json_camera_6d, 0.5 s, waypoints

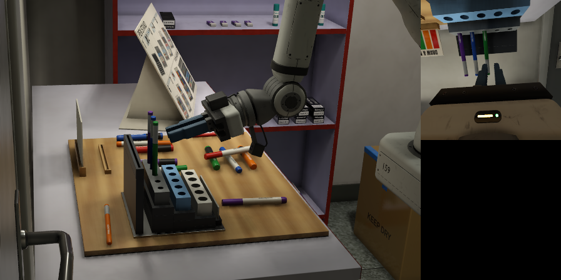R -68 -12 1284, -94 33 -12, 24 36 -90, 15. Base. Camera 630, 4 -93 -36
{"arm": {"position": [-0.068, -0.012, 1.284], "rotation": [0.249, 0.873, 0.420, 0.240, 0.365, -0.900], "gripper": 0.015}, "base": [0.000, 0.000, 0.000]}

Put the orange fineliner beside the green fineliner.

{"arm": {"position": [-0.099, -0.021, 1.214], "rotation": [0.609, 0.648, 0.457, 0.257, 0.383, -0.887], "gripper": 0.015}, "base": [0.000, 0.000, 0.000]}
